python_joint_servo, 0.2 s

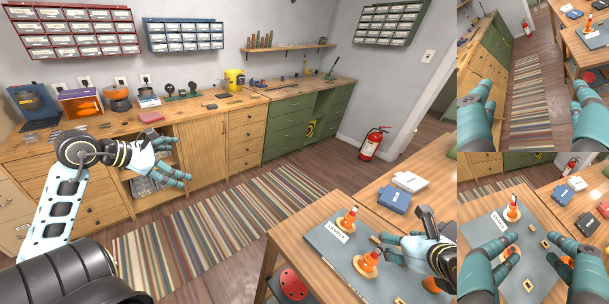R joints 31 28 -30 120 21 -90 98, 553 -143 1025, 69 11 -71, 43 -86 28, 41, tips 19 -29 131, 19 29 131, -19 29 131, -19 -28 131. L joints -24 35 68 140 -96 87 -126, 368 412 1133, 81 -20 -55, -44 -83 -35, 112, tips 19 66 131, 19 -66 131, -19 -66 131, -19 66 131. Torso joints 728. Base. Camera 124 53 1446, 66 49 -57, 59 -81 0
right.servo_j([0.547, 0.489, -0.528, 2.103, 0.375, -1.571, 1.717])
right.gripper.move(0.041)
right.move_thumb(0.019, -0.029, 0.131)
right.move_index(0.019, 0.029, 0.131)
right.move_middle(-0.019, 0.029, 0.131)
right.move_ring(-0.019, -0.028, 0.131)
left.servo_j([-0.420, 0.613, 1.188, 2.448, -1.675, 1.513, -2.194])
left.gripper.move(0.112)
left.move_thumb(0.019, 0.066, 0.131)
left.move_index(0.019, -0.066, 0.131)
left.move_middle(-0.019, -0.066, 0.131)
left.move_ring(-0.019, 0.066, 0.131)
torso.move(0.728)
base.move(0.000, 0.000, 0.000)

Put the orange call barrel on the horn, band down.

right.servo_j([0.474, 0.597, -0.337, 2.012, 0.608, -1.413, 1.604])
right.gripper.move(0.042)
right.move_ring(-0.019, -0.029, 0.131)
left.servo_j([-0.421, 0.612, 1.187, 2.448, -1.677, 1.512, -2.195])
